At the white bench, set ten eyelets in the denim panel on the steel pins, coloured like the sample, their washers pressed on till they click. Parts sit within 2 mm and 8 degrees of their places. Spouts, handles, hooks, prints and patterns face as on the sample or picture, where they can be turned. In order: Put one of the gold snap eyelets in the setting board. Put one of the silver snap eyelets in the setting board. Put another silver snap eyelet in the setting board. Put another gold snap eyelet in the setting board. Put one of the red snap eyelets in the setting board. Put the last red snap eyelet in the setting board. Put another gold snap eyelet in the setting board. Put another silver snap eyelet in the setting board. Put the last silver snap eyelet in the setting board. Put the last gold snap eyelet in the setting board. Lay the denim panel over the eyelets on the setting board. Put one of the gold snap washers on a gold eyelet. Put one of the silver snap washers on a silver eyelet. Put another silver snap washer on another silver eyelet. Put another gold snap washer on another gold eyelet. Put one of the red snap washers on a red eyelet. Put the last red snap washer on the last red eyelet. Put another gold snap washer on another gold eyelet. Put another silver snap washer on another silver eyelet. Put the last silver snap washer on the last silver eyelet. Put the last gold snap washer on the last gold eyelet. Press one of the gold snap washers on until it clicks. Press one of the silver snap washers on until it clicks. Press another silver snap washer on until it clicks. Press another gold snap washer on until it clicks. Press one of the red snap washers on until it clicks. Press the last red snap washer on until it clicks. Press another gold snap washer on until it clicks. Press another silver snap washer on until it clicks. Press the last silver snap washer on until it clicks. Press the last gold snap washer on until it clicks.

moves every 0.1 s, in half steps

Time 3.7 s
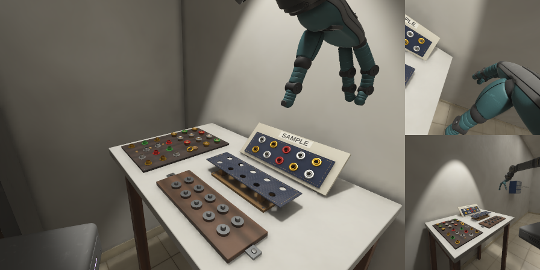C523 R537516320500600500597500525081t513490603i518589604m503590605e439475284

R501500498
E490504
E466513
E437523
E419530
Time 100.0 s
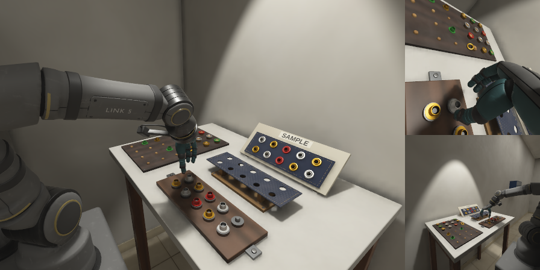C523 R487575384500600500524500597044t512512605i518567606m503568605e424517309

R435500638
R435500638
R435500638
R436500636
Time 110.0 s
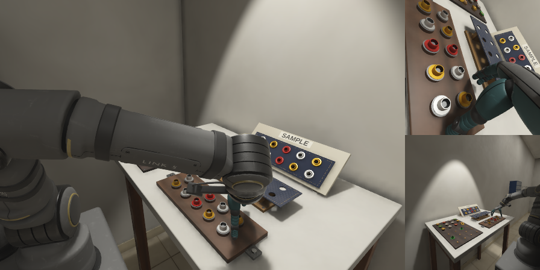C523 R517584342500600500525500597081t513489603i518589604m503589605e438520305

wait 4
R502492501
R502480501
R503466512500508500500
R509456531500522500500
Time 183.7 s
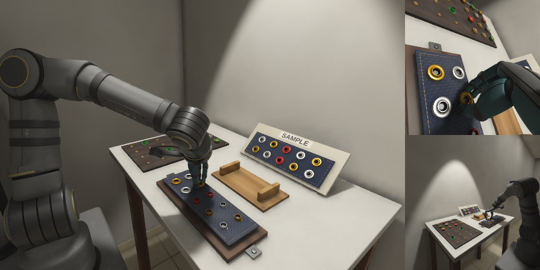C523 R496583372500600500525500597019t512522604i518553605m504554605e419515358

hold
Rt500506499i500496499m500499500
Rt500501500i500499500
Rt500499500i500501500m500501500
Rt500499500i500502500m500502500
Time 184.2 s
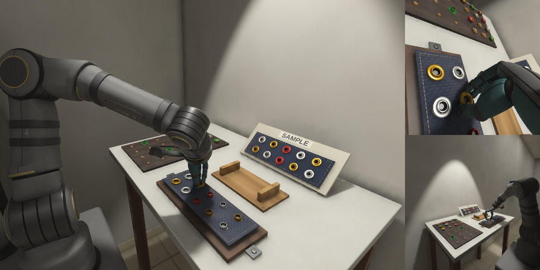C523 R496583372500600500525500597021t512521604i518554605m504554606e419515358

Rt500498500i500503500m500503500
Rt500497500i500504500m500503500
Rt500492500i500510500m500509500
Rt500485500i500517500m500516500
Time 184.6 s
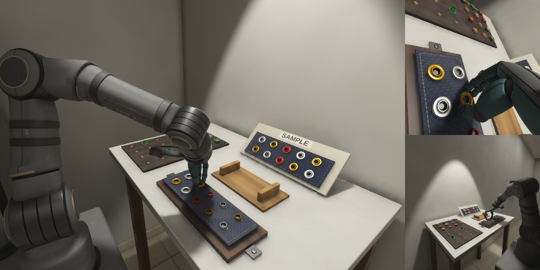C523 R496583372500600500525500597026t512519604i518557605m504558605e419515358

Rt500480499i500522499m500520499
Rt500482499i500519499m499518499
Rt501488499i500514499m499504500
Ri500501500m500497500
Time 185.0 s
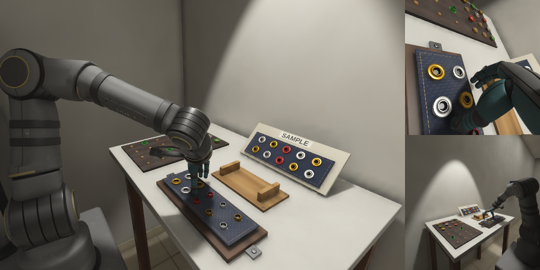C523 R496584372500600500525500597068t513499604i518580604m503578605e419515358

Ri500493501
Rt500503500i500492501m500497500
Rt499507501
Rt499505501i500499500
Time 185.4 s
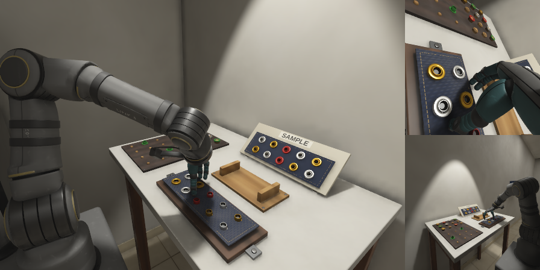C523 R496584372500600500525500597062t513499604i518574605m503573605e419515358

Rt500507501i500499500
Ri500497500m500499500
Rt500510501i500494500m500497500
Rt500511500i500493500m500496500
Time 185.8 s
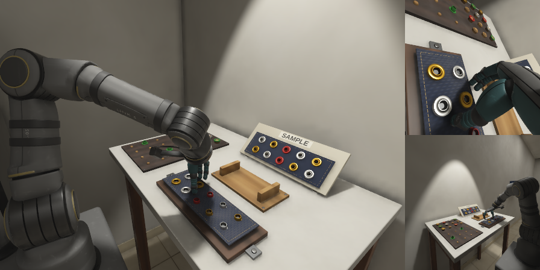C523 R497583372500600500525500597055t513504605i518572605m503571605e419515358

hold
hold
R500500500t500503500i500497500
R500488500t500499500i500498500m500501500
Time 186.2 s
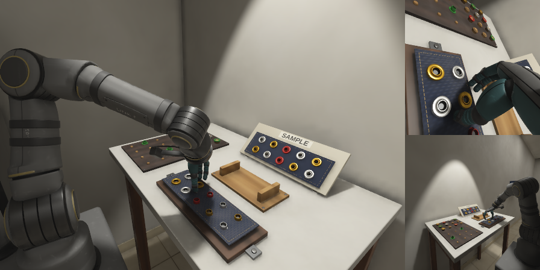C523 R497583372500600500525500597047t513510604i517570605m503569605e419515358

R499476509t500498500i500499500
R495466534t500496500
R490466562t500497500i500503500m500503500
R484474594
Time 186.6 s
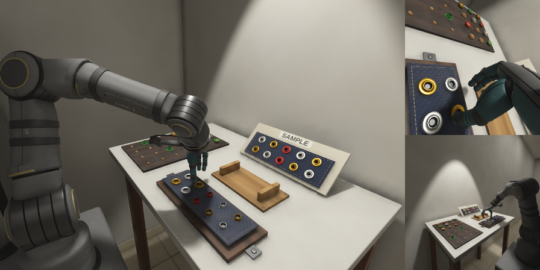C523 R495579377500600500525500597052t513507605i517570605m503571605e417517361

R481482615
R479492628
R479496632
R477500634
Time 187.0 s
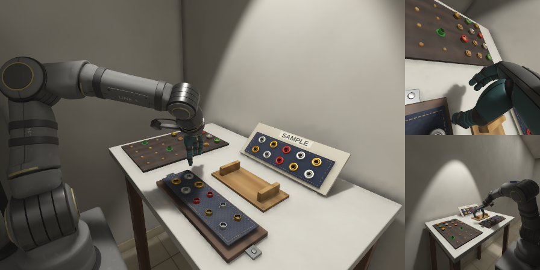C523 R492577398500600499525501597053t513507604i517572605m503572605e412520366

R477500634
R477500634
R479500632
R477502631
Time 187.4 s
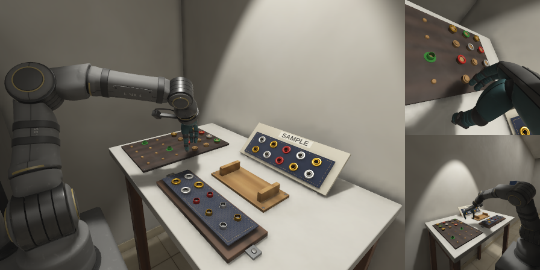C523 R488577419500600499525501597053t513507604i517572605m503572605e410523370

R478502630
R479506625502500501500e508534547
R481512612e509536546
R488522582e506532539
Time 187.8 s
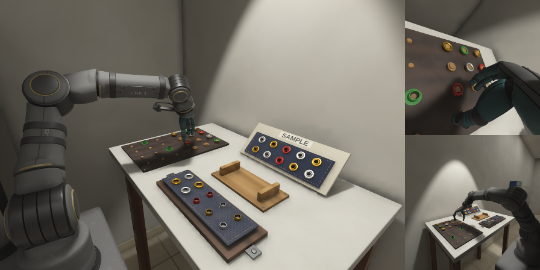C523 R485578439500600499525501597053t513507604i517572605m503572605e411528378

R493526551
R499520526
hold
hold
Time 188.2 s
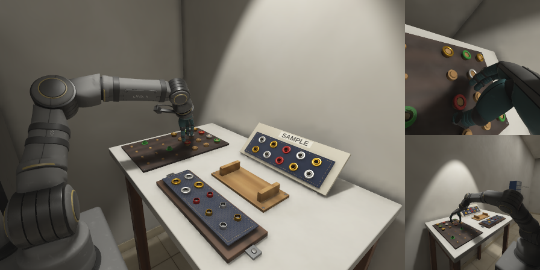C523 R484581444500600500525500597053t513507604i517572605m503572605e412531381

R501500498
hold
Rt500501500i500499500m500499500
R502508497t500507500i500494500m500493500
R504520495t500512500i500488500m500488500
R504528495t500512500i500488500m500488500
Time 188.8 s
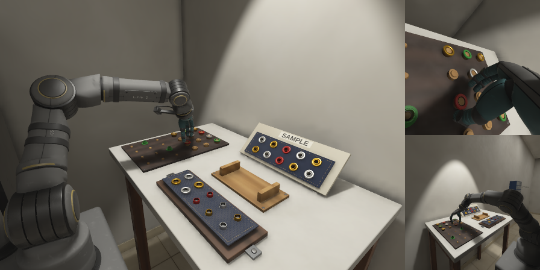C523 R484583444500600500525500597042t513512605i517566606m503566605e412531381

R505526496t500511500i500488500m500488500
R503518500t500510500i500494500m500496500
R501510498t500503500i500494500m500495500
R501504498t500499500i500498500m500499500
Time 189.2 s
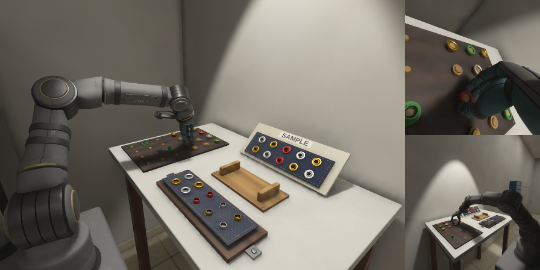C523 R484586444500600500525500597022t513523605i517556606m503556605e412531381

Rt500503499i500496499
Rt501508498i500494498m500498499
hold
R501494498t500508498i500493498m500497499
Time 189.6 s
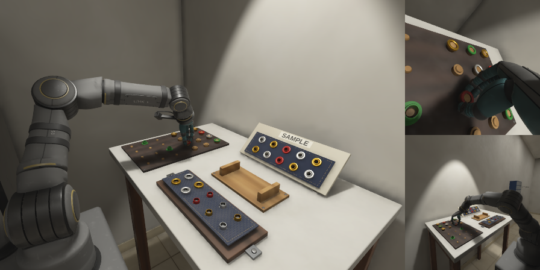C523 R484586444500600500525500597020t513523604i518555605m503555605e412531381

R501486498m500497499
R503472492
R504458484
R507452456e495480476
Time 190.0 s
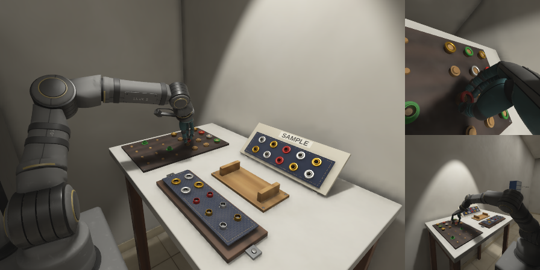C523 R484583443500600500525500597019t513523604i518554605m503555605e412530380

R510454424e490470463
R514466392e485464452
R518478372t501508498e487462446
R519490364e490466449
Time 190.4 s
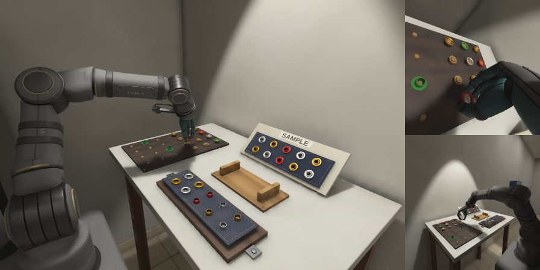C523 R486577429500600500525500597019t513523604i518554605m503555605e410525374

R519496361m501497499e492472453
R517500360e495476459
R517500360e499480467
R517500360
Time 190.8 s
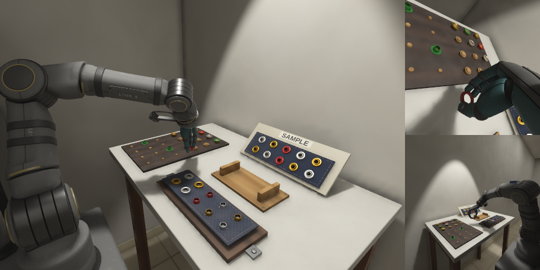C523 R489576406500600501525499597019t513523604i518554605m504555605e409521366

R517500360
R519500361
R520502359
R520502359
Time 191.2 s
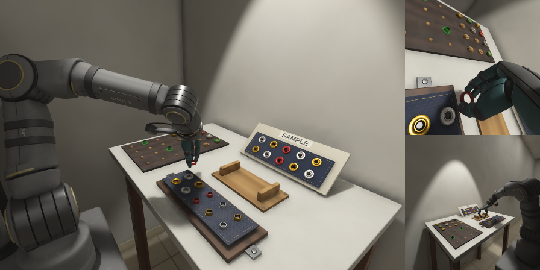C523 R492576384500600501525499597019t513523604i518554605m504555605e411518362

R520502359
R517506370
R515512383e541486473
R511520412e536492481
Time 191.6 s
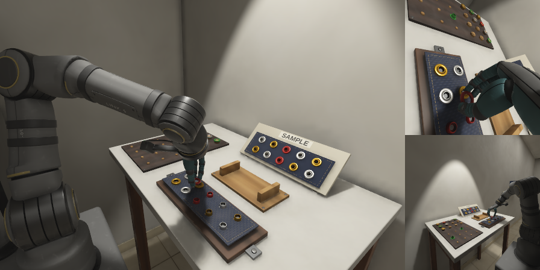C523 R494577363500600501525499597019t513523604i518554605m504555605e418515357

R508526444t502509498
R504524471
hold
hold
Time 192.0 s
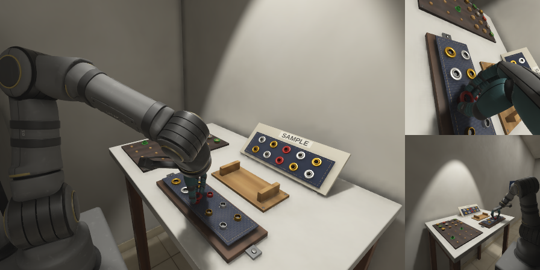C523 R495581355500600500525500597019t513523604i518554605m504555605e421514355

hold
R502500501
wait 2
R502502501
R502504504
R502508504
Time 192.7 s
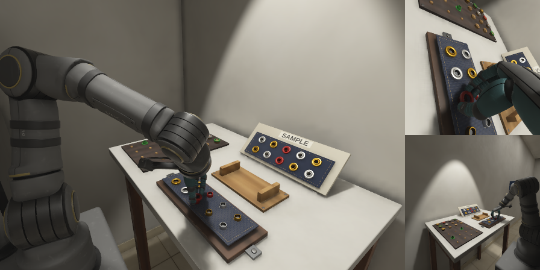C523 R495581355500600500525500597019t514523604i518554605m504555605e421514355

R502510501
R502512501
R500512500
hold
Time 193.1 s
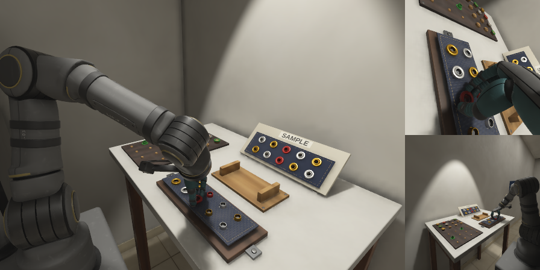C523 R495583356500600500525500597019t514523604i518554605m504555605e422514355

hold
hold
hold
hold
Rt501506499i499496499m500498500
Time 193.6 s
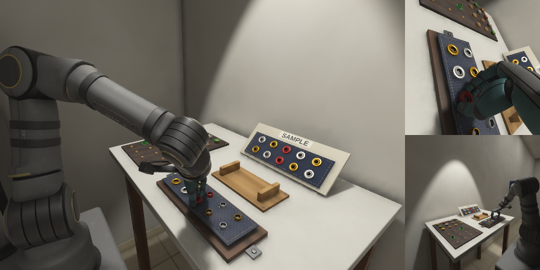C523 R495583356500600500525500597019t514523604i518554605m504555605e422514355

Rt500501500i500499500m500499500
Rt500499500i500501500m500501500
Rt500498500i500502500m500502500
Rt500498500i500503500m500503500
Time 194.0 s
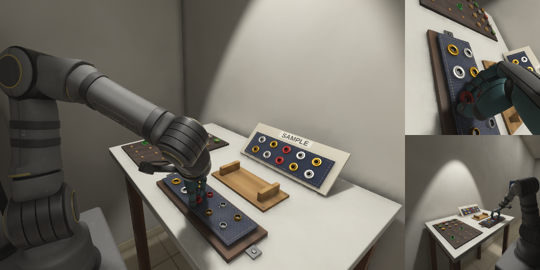C523 R495583356500600500525500597022t513522604i518555605m504556605e422514355

Rt500497500i500503500m500503500
Rt500492500i500509500m500507500
Rt500485500i500516500m500513500
Rt500480500i500520500m500517500
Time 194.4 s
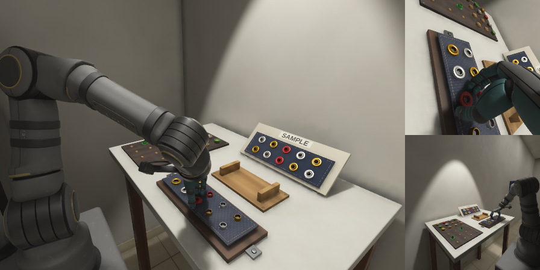C523 R495583356500600500525500597040t513513604i518565605m504565605e422514355

Rt500482499i499518499m500515500
Rt500494500i499513499m499511500
Rt499502500i500504499m499508500
Rt499505501i500495501
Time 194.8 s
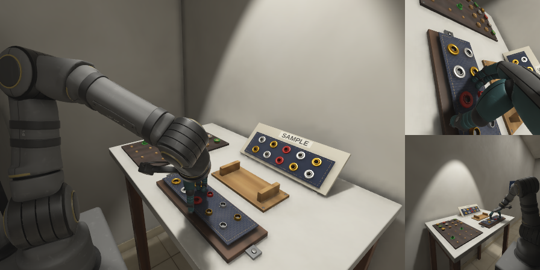C523 R495584356500600500525500597063t513503604i517580604m503577604e422514355

Rt500504500i500492501m500503500
Rm500501501
Rm500499501
Ri500496500m500498501
Rm500497501
Rm500496501
Ri501500500m500495500
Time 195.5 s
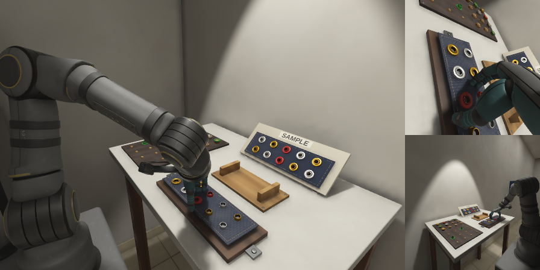C523 R495583356500600501525499597055t513507604i517571605m503577605e422514355

R503500500i500501500m500495500
R502488501i500501500m500494500
R502474511
R502464538
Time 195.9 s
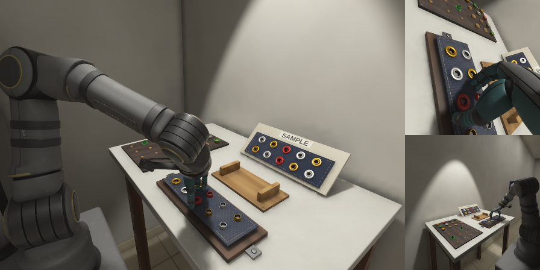C523 R495581357500600500525500597053t513507604i518572605m503571605e421514356

R503464571m501500500
R503474606m500501500
R502484627
R501492639
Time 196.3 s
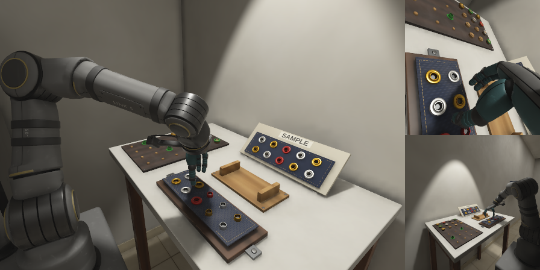C523 R496577373500600499525501597053t513507604i518572605m503572605e417517361

R502496642
R503498643
R505500644
R505500644
